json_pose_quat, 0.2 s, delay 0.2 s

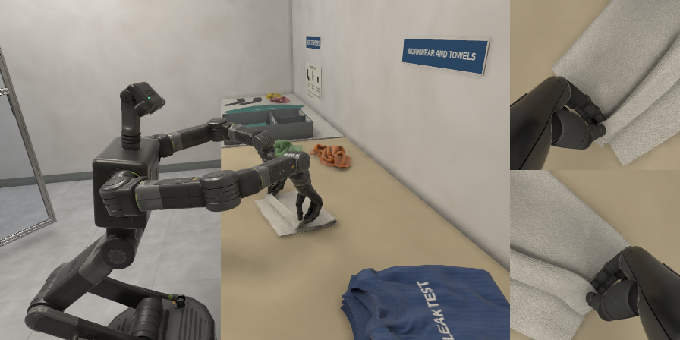R 632 -149 846, -36 -8 -93, 90 22 -37, 0, tips 15 43 123, 16 61 126, 3 55 126, -13 50 122, -27 52 110. L 563 93 839, -39 -2 -92, -92 -5 39, 0, tips 15 -39 125, 21 -54 126, 5 -54 126, -12 -47 121, -28 -49 109. Base. Camera 389 -1172 1458, 8 92 -37, 99 -11 -6
{"right": {"position": [0.632, -0.149, 0.846], "rotation": [0.117, -0.608, -0.771, 0.146], "gripper": 0.000, "thumb": [0.015, 0.043, 0.123], "index": [0.016, 0.061, 0.126], "middle": [0.003, 0.055, 0.126], "ring": [-0.013, 0.050, 0.122], "little": [-0.027, 0.052, 0.110]}, "left": {"position": [0.563, 0.093, 0.839], "rotation": [0.146, 0.712, -0.673, -0.138], "gripper": 0.000, "thumb": [0.015, -0.039, 0.125], "index": [0.021, -0.054, 0.126], "middle": [0.005, -0.054, 0.126], "ring": [-0.012, -0.047, 0.121], "little": [-0.028, -0.049, 0.109]}, "base": [0.000, 0.000, 0.000]}

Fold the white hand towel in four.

{"right": {"position": [0.651, -0.146, 0.836], "rotation": [0.091, -0.612, -0.777, 0.114], "thumb": [0.019, 0.072, 0.107], "index": [0.019, 0.039, 0.117], "middle": [0.004, 0.045, 0.120]}, "left": {"position": [0.577, 0.096, 0.832], "rotation": [0.129, 0.716, -0.675, -0.125], "thumb": [0.020, -0.076, 0.105], "index": [0.019, -0.032, 0.116], "middle": [0.005, -0.043, 0.121]}}
